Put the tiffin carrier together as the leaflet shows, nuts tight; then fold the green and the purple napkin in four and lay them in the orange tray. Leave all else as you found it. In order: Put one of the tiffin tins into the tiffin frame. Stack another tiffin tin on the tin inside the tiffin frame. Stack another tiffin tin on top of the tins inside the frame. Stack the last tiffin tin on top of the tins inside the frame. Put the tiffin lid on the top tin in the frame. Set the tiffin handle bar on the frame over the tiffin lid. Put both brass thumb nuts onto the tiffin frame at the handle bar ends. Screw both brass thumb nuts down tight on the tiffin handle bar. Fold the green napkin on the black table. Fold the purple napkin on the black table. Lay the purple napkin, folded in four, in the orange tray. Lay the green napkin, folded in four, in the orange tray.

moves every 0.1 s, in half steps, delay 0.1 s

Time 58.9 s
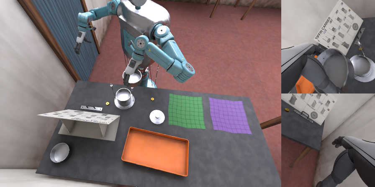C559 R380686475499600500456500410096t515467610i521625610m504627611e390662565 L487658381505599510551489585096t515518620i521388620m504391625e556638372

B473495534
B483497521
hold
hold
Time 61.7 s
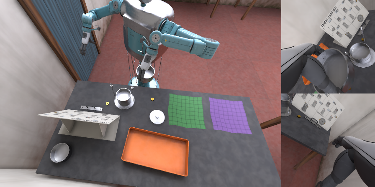C559 R389686473499600500464500407096t515467610i521625610m504627611e391662564 L503658388504599511543489590096t515519620i521389620m504392625e585613395

Le503468512
Le505466514
hold
hold
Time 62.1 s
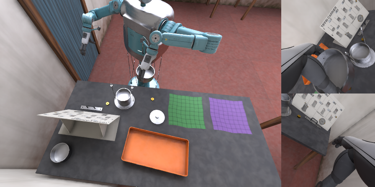C559 R389686473499600500464500407096t515467610i521625610m504627611e391662564 L503658388504599511543489590096t515519620i521389620m504392625e585608398

hold
L482498514
L462500529e454464487
L444508543498500499500e429462478
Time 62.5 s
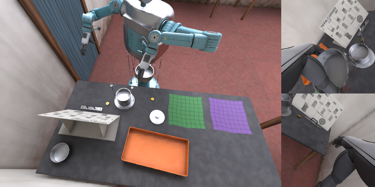C559 R389686473499600500464500407096t515467610i521625610m504627611e391662564 L499658391504599511543489590096t515519620i521389620m504392625e581604397

L433518552e408468472
L427536555e391472474
L430552555
L438566548
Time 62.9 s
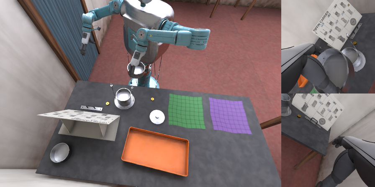C559 R389686473499600500464500407096t515467610i521625610m504627611e391663564 L484665402505599510543489590096t515519620i521389620m504392625e558597391

L447578540
L455588536500500500500
L460592532e399534493
L461592528e406544498
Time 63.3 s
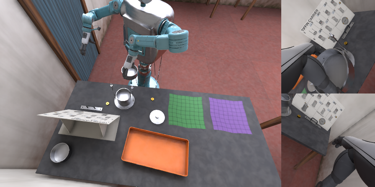C559 R389686473499600500464500407096t515467610i521625610m504627611e391662564 L474684410505599510543489590096t515519620i521389620m504392625e535602388

L463590522e416552501
L465576496i500504502m500508501e450550497
L471556465499500502500
Re502500501 L480532441e521538483
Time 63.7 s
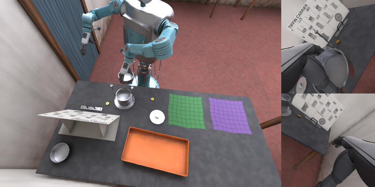C559 R389686473499600500464500407096t515467610i521625610m504627611e391663564 L467699411505599510543489590096t515519620i521389620m504392625e523610388

L488512430e543530480
L492504425e541514486
L492504428e537520488
L491504433e534526488
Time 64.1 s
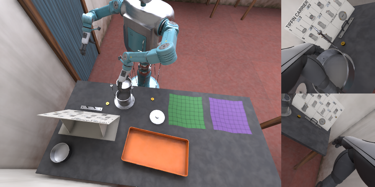C559 R389686473499600500464500407096t515467610i521625610m504627611e391663564 L464702394505599509543490590096t515519620i521388620m504392625e531617384

L492506435
L493504447
L496502462
L497500480
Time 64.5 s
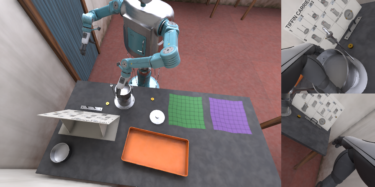C559 R389686473499600500464500407096t515467610i521625610m504627611e391663564 L463703382505599509543490590096t515519620i521388620m504392625e535620383

hold
hold
hold
L498504499
L498508499
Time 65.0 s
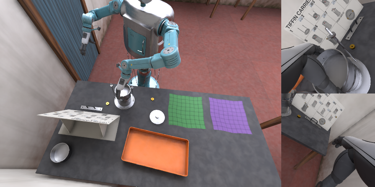C559 R389686473499600500464500407096t515467610i521625610m504627611e391663564 L463704381505599509543490590096t515519620i521388620m504392625e535620383

L500510500503500500500
L500510500
L500510500500500500500
L500510500
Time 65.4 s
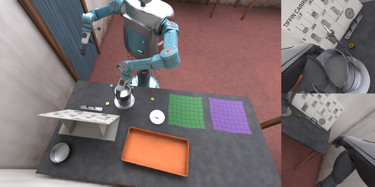C559 R389686473499600500464500407096t515467610i521625610m504627611e391663564 L463706381505599510543489590096t515519620i521388620m504392625e535622383

L500510500
L500508500
L500506500
L500502500
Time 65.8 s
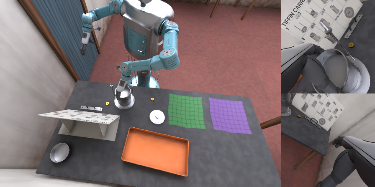C559 R389686473499600500464500407096t515467610i521625610m504627611e391663564 L463708381505599510543489590096t515519620i521388620m504392625e534623383

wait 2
Lt499498501i500503501m501504501
L500498500t500499500i500500501m500500501
Lt500501499i500499499m500499499
L500496500t500501499i500499499m500499499
L500488500t500502498i500499498m500498498
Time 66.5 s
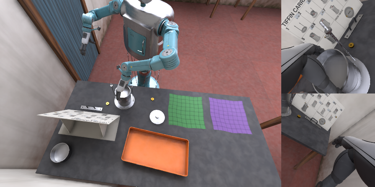C559 R389686473499600500464500407096t515467610i521625610m504627611e391663564 L463707381505599510543489590096t516520619i522387620m504390624e535623383

L500480500t497503498i500497498m500497498
L503466500t501507496i500491494m500488492
L507452498t499512492i500486490m500485489e519466502
L525446491t500510492m500488490
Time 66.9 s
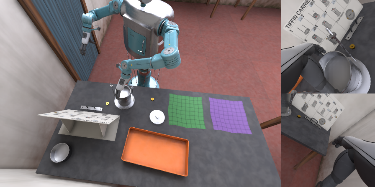C559 R389686473499600500464500407096t515467610i521625610m504627611e391663564 L464701381505599510543489590096t515528614i522377613m504379617e537619383

L546446483t500505495i500495496m500493494
L569446473497500500500t501501498m500497497
L583446468
L588450467e614512512
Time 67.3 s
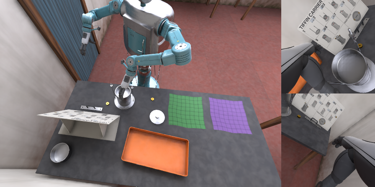C559 R389686473499600500464500407096t515467610i521625610m504627611e391663564 L477689376504600508543491590096t515534609i522372609m504373611e555614384

L590452466497498500500e615518521
L592456462
L592458462
L594460464497500500500
